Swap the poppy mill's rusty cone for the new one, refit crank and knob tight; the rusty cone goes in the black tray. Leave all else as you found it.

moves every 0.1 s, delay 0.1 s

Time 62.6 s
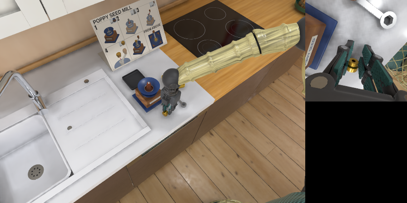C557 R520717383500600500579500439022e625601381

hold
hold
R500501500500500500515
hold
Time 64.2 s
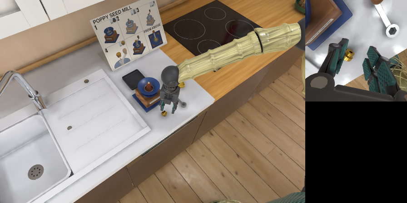C557 R519712381500600500599500489044e629607387

R495499495500454501500
R496500495499454500500
R496500496499454500500
R495499496499454500500
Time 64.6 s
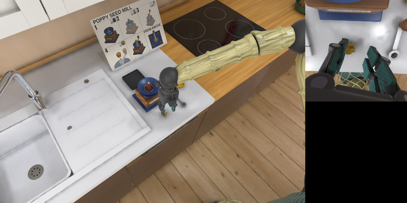C557 R517711379500600500588500548044e630613391

R495499495499454500500
R496500495499454500500
R496500495499454501500
R496499496500454501500
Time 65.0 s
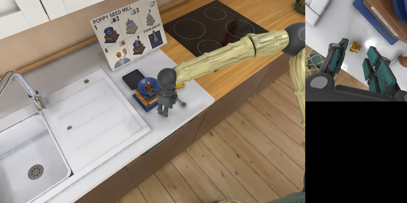C557 R515711377500600500528500596044e629621396

R495499495500455500500
R495499495499454500500
R495500495499454500500
R496499496499454500500
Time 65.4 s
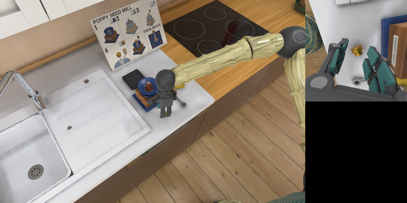C557 R513711375500600500460500592044e628627399

R496499495500457500500
R497500497500474500500
R499500498500491500500
hold
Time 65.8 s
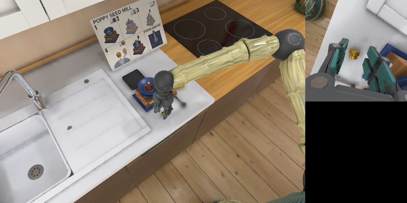C557 R512711374500600500421500562044e627630400

hold
R499506499503500498503
R499512498506500495500
R499515497505500496495
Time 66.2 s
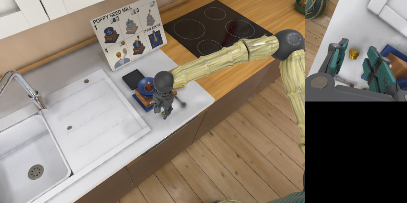C557 R511713374502600503421500561047e623629399

R499514498503500498500
R501512499
R500510500
R500506500
